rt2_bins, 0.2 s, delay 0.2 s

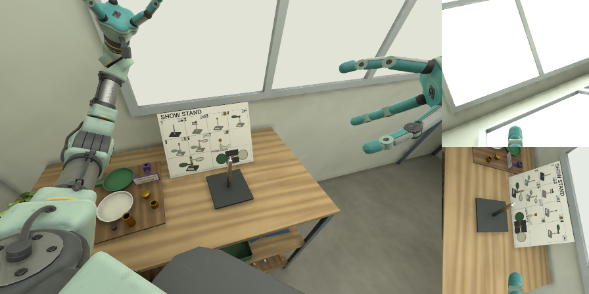R 465 -72 1353, -9 84 -54, 95 24 20, 142, tips 0 -82 147, 71 41 147, -71 41 147. L 458 427 1547, -12 -58 81, 46 -75 -47, 142, tips 0 82 147, 71 -41 147, -71 -41 147. Base. Head 25 42. Camera 103 37 1520, 67 31 -67, 42 -91 0

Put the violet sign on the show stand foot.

0 128 128 128 128 128 128 0 128 128 128 128 128 128 128 128 128 147 114 98 180 102 164 0 128 128 128 128 128 128 128 128 128 128 128 128 128 128
